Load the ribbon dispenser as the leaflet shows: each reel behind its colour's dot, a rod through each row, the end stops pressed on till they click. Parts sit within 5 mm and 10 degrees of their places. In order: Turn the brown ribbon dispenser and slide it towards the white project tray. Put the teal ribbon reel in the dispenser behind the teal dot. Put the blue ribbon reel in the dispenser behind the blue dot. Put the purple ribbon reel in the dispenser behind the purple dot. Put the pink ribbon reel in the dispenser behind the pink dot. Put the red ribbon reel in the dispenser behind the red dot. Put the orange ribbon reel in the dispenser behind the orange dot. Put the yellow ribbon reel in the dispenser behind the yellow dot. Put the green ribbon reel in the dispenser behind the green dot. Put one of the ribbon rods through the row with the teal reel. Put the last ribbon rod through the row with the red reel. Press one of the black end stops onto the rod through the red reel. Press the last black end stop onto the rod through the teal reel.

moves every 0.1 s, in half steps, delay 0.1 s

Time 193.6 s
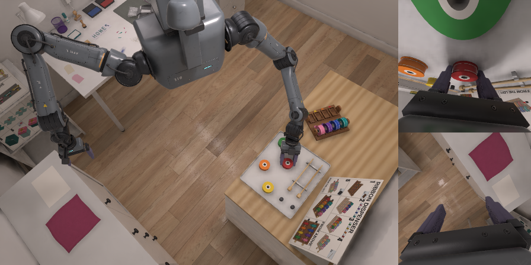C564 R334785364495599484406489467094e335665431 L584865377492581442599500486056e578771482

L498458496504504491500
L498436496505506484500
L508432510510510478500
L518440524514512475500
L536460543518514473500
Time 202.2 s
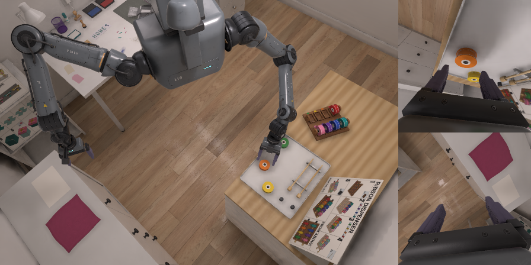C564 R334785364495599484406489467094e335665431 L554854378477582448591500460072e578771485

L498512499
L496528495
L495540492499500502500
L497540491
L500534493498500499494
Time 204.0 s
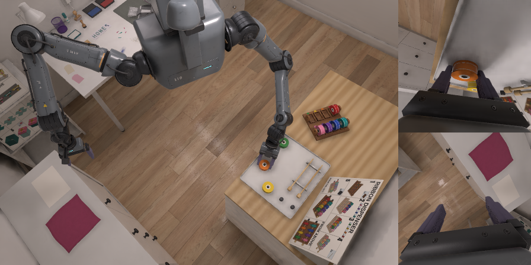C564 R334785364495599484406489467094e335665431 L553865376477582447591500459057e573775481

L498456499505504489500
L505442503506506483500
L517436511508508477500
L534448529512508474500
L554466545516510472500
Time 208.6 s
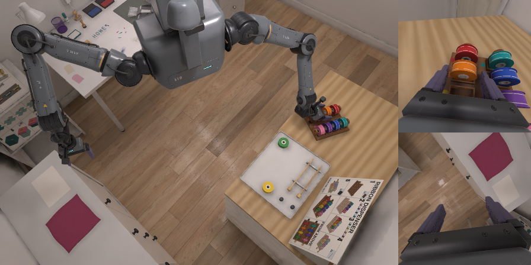C564 R334785364495599484406489467094e335665431 L650860452579558523527500404072e595751484

L496488499497498501500
L488468497495498504500
L478448490491500506500
L467442478487498508500
L454448465484496513500
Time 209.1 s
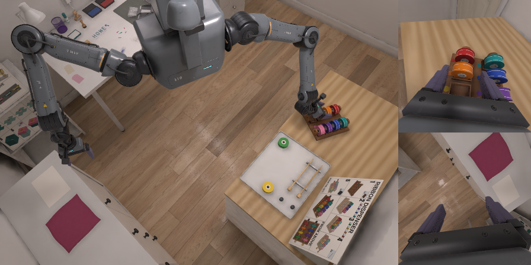C564 R334785364495599484406490467094e335665431 L646851451576561520528496404072e597745489

L443468448480494520500e507478507
L437488435476492522500
L434500426475490524500
L429506425475490527500
L432506422476488530500
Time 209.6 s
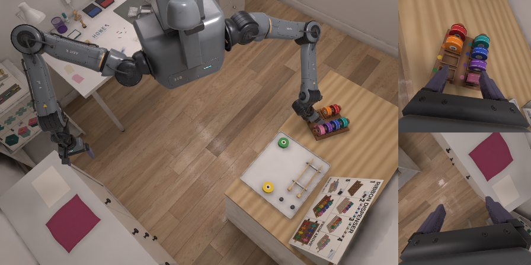C564 R334785364495599484406489467094e335665430 L630846434561578509537482409072e598741490

L433508420476488530500
L431506419475488527500
L431506419475488527500
L434506419477488528500
L435504420477488528500
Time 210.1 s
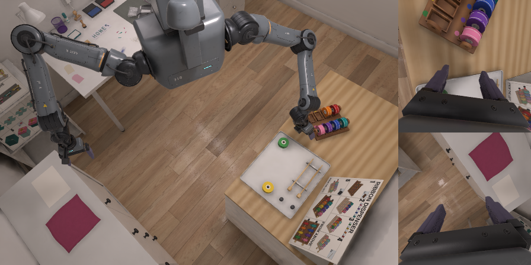C564 R334785364495599484406489467094e335665430 L611847412538592495553474419072e595750486

L434504419477488528500
L434504419478488526500
L434504419477488528500
L434504421479488529500
L437502425479488529500
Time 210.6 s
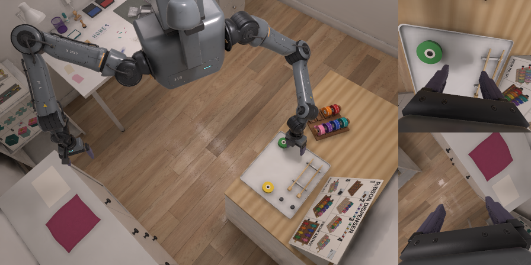C564 R334785364495599484406489467094e335665430 L592849389514596477569474432072e590759479

L435500424479488529500
L436502427480488530500
L436500427480488530500
L434500428480488530500
L434502428480490530500
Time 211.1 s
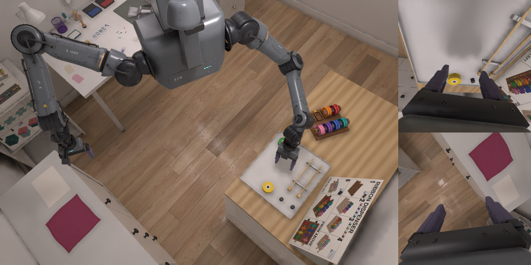C564 R334785364495599484406489467094e335665430 L574849368491591460582484445072e582768471

L434506428483492530500
L438512431488492526500
L446520441491494521500
L457522453494496513500
L475516472497498508500
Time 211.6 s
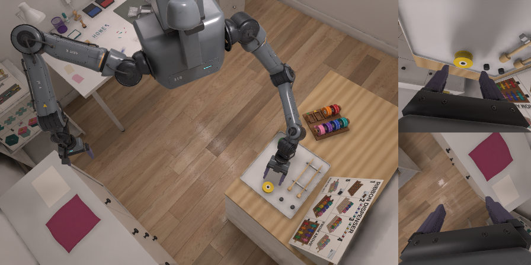C564 R334785364494599484406489467094e335665430 L558852350473581448588498453072e572776460

L488506485
L498502496
hold
hold
L500506500
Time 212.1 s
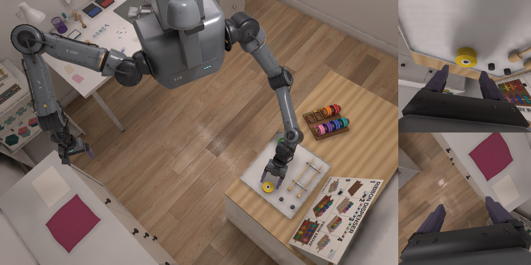C564 R334785364495599484406489467094e335665430 L555854347472580447588500453072e569777456

L499514497
L496526495
L495538492
L497540491
L497534493498500499494
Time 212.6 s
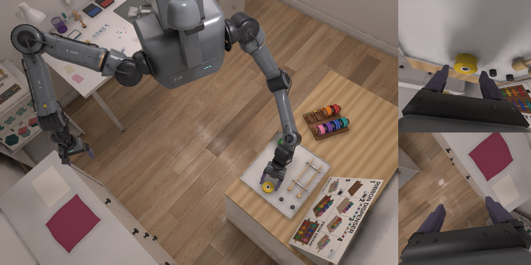C564 R334785364495599484406489467094e335665430 L554861346472580447588500453072e567778453

L499524497
L498512499
L499504497500498500494
L500500500500498500494
L502500501500500500494
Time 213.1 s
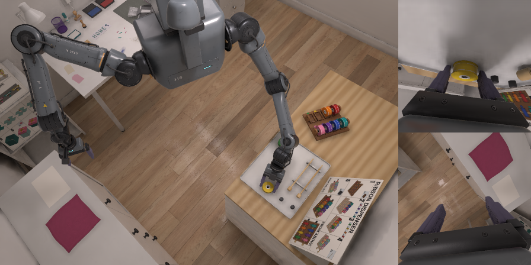C564 R334785364495599484406489467094e335665430 L554865345472580446589500454060e565778450

L502500501500500500494
L500500500500500500494
hold
L500500500500500500494
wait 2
L500498500
L498492499501502498500
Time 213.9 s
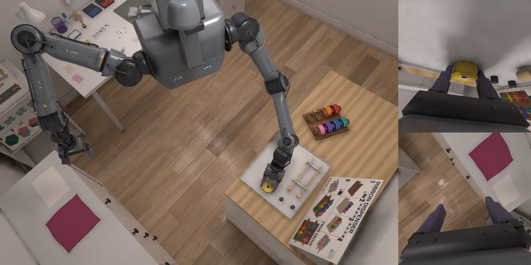C564 R334785364495599484406489467094e335665430 L554865345472580446589500454056e565778450

L499476497502502494500
L501458496502502489500
L503446502505504484500
L511440512509506479500
L527448532512508474500
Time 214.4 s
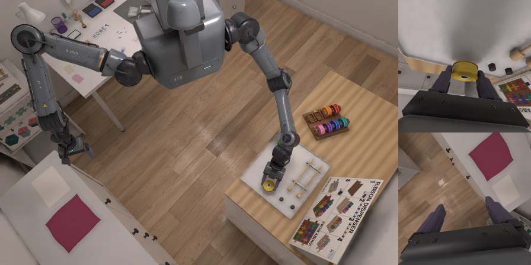C564 R334785364495599484406489467094e335665430 L554855345479584449587492451056e568777453

L544464553516510472500
L557480570519512472500
L563490579520512470500
L568496583520512470500
L570496584521512471500
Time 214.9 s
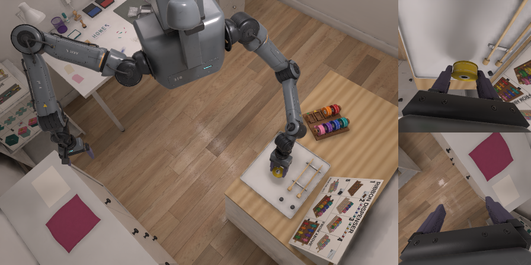C564 R334785364495599484406490467094e335665430 L568847362500593464577478440056e578771461

L570496584521512471500
L570498584521512471500
L570498584521514471500
L572494580521512471500
L572494583523512472500
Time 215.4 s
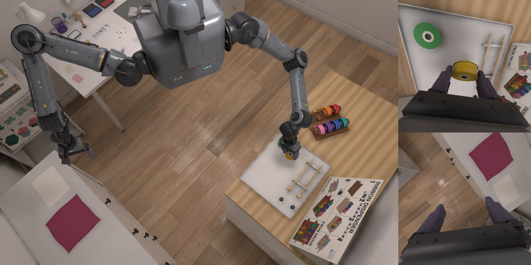C564 R334785364495599484406490467094e335665431 L588846386523596482561471427056e587763471

L570494584523512472500
L570492584523512472500
L569492581523510472500
L571492582525510473500
L570490584525510473500
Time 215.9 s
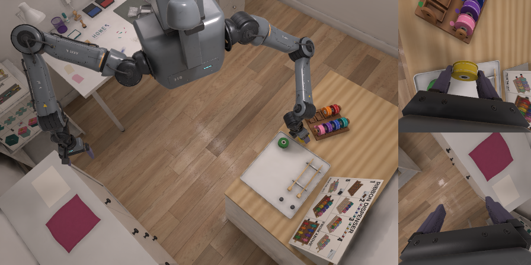C564 R334785364495599484406490467094e335665431 L608844409547588499545474415056e593754479

L568488583525510473500
L565490583526510474500
L564492585528510475500
L565494583527508477500
L563502579523506479500
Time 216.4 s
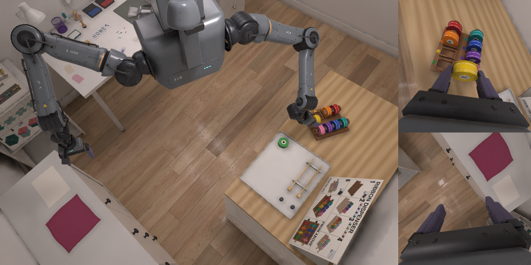C564 R334785364495599484406489467094e335665431 L626841432568572514532488406056e597746485

L556508572521504483500
L544510557517504489500
L531510540510502492500
L518508524505500496500
L508504510503500499500
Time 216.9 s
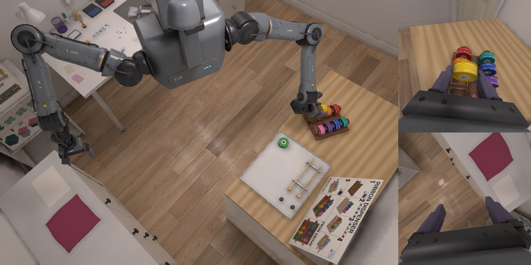C564 R334785364495599484406489467094e335665430 L639843448576561522528499404056e599741488

hold
L500500500
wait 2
L500508500
L500520500
L500544500
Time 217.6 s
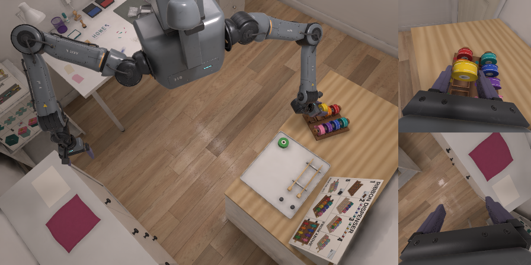C564 R334785364495599484406489467094e335665430 L639844449576561522528500404056e599741488

L500562500
L498558499
L500546500498502499515
L500528500
L500512500
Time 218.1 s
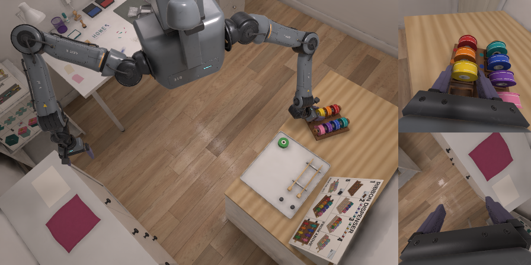C564 R334785364495599484406489467094e335665430 L639858449577560522528500404056e596748483

L500504500
hold
hold
hold
hold
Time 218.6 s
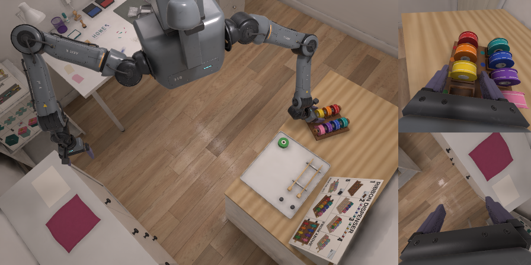C564 R334785364495599484406489467094e335665430 L639860449577560521527500404071e596749482

hold
L497496501
L494486498497498501500
L486462496493496503500
L475440491488496504500
L468434486485492505500
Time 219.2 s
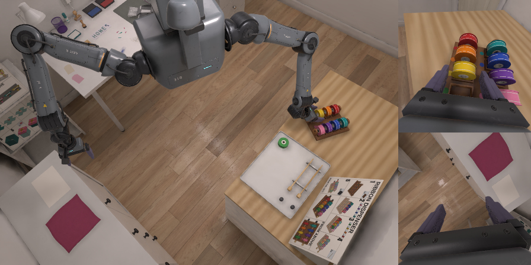C564 R334785364495599484406489467094e335665430 L637856448576562521529497404071e597747484

L462442482484486506500e507482519
L458460477481482507500
L457478474480476509500
L456490476478472512500
L458494473475472512500
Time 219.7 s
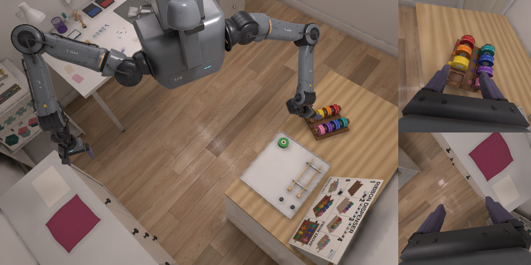C564 R334785364495599484406489467094e335665431 L627842443569570520542484411071e597744489

L463496473475474512500
L463498473475478512500
L466502475474480514500
L470504476471480515500
L473504475471480515500
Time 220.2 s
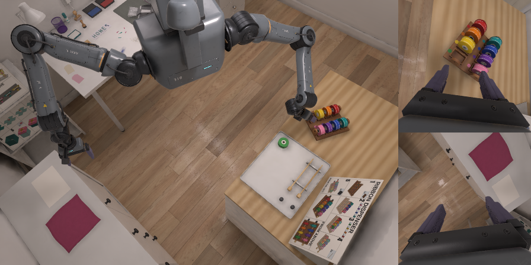C564 R334785364495599484406489467094e335665431 L616842436555582515564470429071e595748491

L476506475470482516500
L478508476469484518500
L478506479470486516500
L476508477469486518500
L476508477469484518500
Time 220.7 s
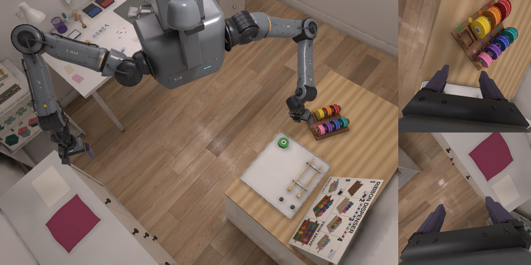C564 R334785364495599484406490467094e335665431 L609843429540591499579464451071e597741496

L479508481471484519500
L479508481471486519500
L479508481471486519500
L476508482471486519500
L476508482471486522500
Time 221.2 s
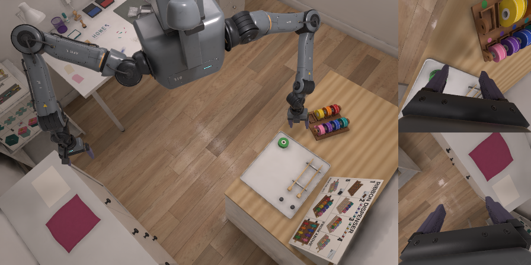C564 R334785364495599484406489467094e335665431 L603846424525594477591469474071e598734501

L476508482471484522500
L475508484472484520500
L472508484474486521500
L468510479476486522500
L460516474479486522500
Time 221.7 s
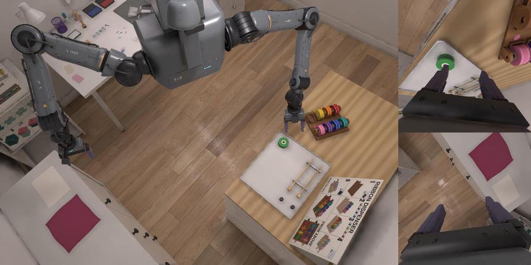C564 R334785364495599484406489467094e335665431 L596848419512589455599484494071e597733504

L450524467484490518500
L451526466490494515500
L464518474495496508500
L483510489498498503500
L493504496
